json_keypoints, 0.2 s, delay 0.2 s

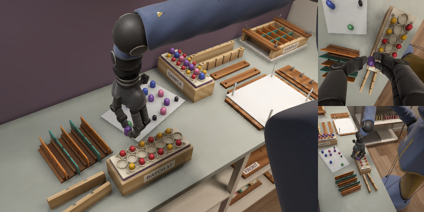R 606 180 171, 1 0 -100, -77 -64 0, 14, tips 0 -20 176, 15 13 176, -15 20 178. Camera -24 235 866, 70 -16 -69, -18 -98 4
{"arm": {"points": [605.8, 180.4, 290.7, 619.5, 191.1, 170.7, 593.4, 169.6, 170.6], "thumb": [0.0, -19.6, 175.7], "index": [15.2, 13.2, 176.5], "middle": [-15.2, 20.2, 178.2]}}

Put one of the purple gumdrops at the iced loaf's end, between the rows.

{"arm": {"points": [540.7, 205.7, 280.2, 548.4, 211.9, 160.2, 532.8, 198.6, 160.2], "thumb": [0.0, -16.1, 174.4], "index": [15.2, 13.1, 176.1], "middle": [-15.2, 15.6, 176.2]}}
